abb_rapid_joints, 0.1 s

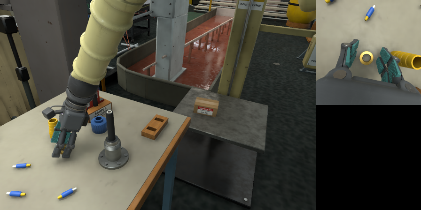R joints 113 1 2 76 40 -35 76, 917 -123 27, 15 41 -90, 95 -32 1, 60. Torso joints 675. Camera 346 19 513, 60 -60 -53, -69 -72 4
MoveAbsJ [113.3,1.4,2.5,76.0,39.7,-34.7,75.6], vmax, fine, tool0;
g_MoveTo 60.2;
Set_torso [674.9];

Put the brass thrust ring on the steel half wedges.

MoveAbsJ [113.2,1.5,2.5,75.9,39.6,-34.8,75.6], vmax, fine, tool0;
g_MoveTo 20.2;
